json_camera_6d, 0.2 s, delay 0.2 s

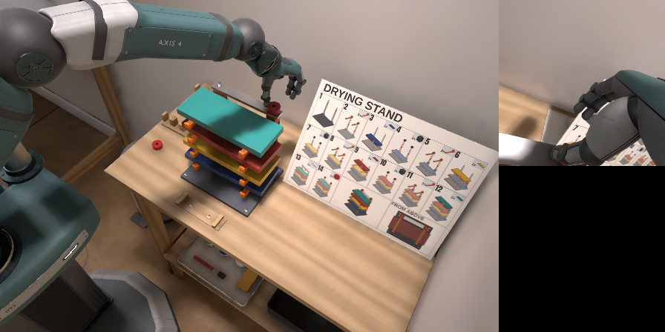R 75 -164 906, -1 61 79, 83 -44 35, 50, tips 20 11 125, 23 76 125, 6 76 125. Base. Camera 874, 1 -61 -79
{"arm": {"position": [0.075, -0.164, 0.906], "rotation": [-0.561, -0.656, 0.505, 0.828, -0.440, 0.349], "gripper": 0.050, "thumb": [0.020, 0.011, 0.125], "index": [0.023, 0.076, 0.125], "middle": [0.006, 0.076, 0.125]}, "base": [0.000, 0.000, 0.000]}

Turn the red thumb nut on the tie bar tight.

{"arm": {"position": [0.100, -0.156, 0.900], "rotation": [-0.529, -0.673, 0.517, 0.849, -0.416, 0.326], "gripper": 0.037, "thumb": [0.016, 0.024, 0.124], "index": [0.023, 0.077, 0.125], "middle": [0.006, 0.076, 0.125]}, "base": [0.000, 0.000, 0.001]}
